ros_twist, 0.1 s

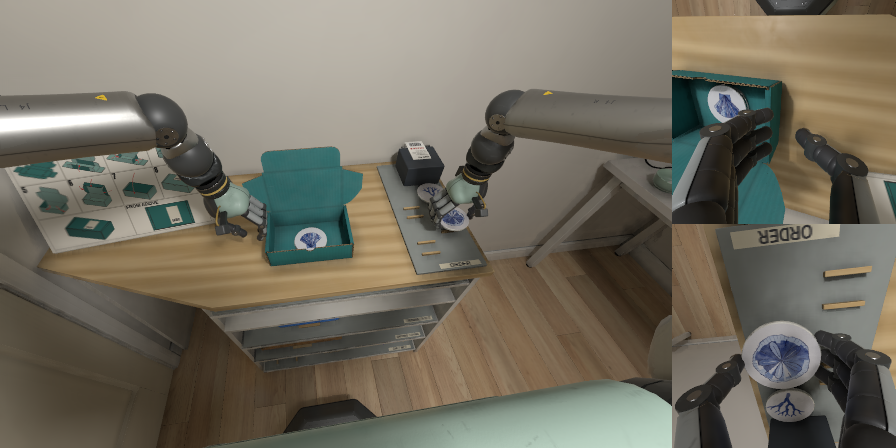R 571 -397 56, 5 0 -100, 3 100 0, 84, tips 0 -54 145, 23 42 147, 0 48 147, -23 42 146. L 561 136 103, 3 -22 -98, 2 98 -21, 26, tips 0 23 145, 23 -21 147, 0 -21 147, -23 -21 147. Base. Head -8 50. Camera 132 -12 609, 63 -9 -77, -14 -99 0

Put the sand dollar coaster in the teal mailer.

right_twist: {linear: {x: -0.033, y: 0.184, z: 0.129}, angular: {x: 0.00, y: -0.07, z: 0.00}}
right_gripper: {position: 0.070}
right_thumb: {thumb_x: 0.000, thumb_y: 0.000, thumb_z: 0.000}
right_index: {index_x: 0.000, index_y: 0.000, index_z: 0.000}
right_middle: {middle_x: 0.000, middle_y: 0.000, middle_z: 0.000}
right_ring: {ring_x: 0.000, ring_y: 0.000, ring_z: 0.000}
left_twist: {linear: {x: 0.000, y: -0.004, z: 0.001}, angular: {x: 0.00, y: 0.00, z: 0.00}}
left_gripper: {position: 0.026}
left_thumb: {thumb_x: 0.000, thumb_y: 0.000, thumb_z: 0.000}
left_index: {index_x: 0.000, index_y: 0.000, index_z: 0.000}
left_middle: {middle_x: 0.000, middle_y: 0.000, middle_z: 0.000}
left_ring: {ring_x: 0.000, ring_y: 0.000, ring_z: 0.000}
cmd_vel: {linear: {x: 0.000, y: 0.000}, angular: {z: 0.00}}
head: {pan: 0.00, tilt: 0.00}
